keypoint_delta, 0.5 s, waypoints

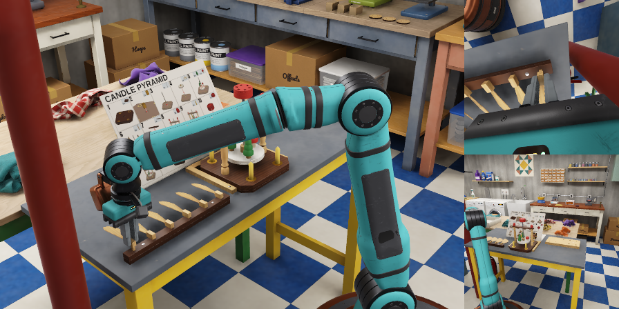R -274 846 1119, -4 100 3, -68 -1 -73, 11. Base. Camera 904, -1 48 88, 100 3 0

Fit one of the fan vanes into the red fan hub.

R509449511495499492506499514 B500500500
